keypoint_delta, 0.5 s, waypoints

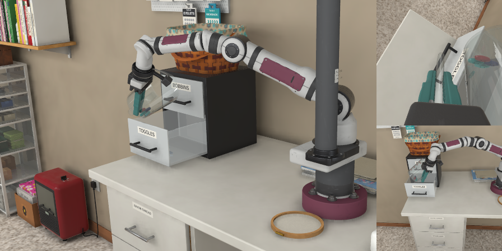R -187 422 1661, -21 88 41, 43 -30 85, 10. Camera 636, -2 28 96, 100 5 0

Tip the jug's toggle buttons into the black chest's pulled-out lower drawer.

R495510524493491517485496500
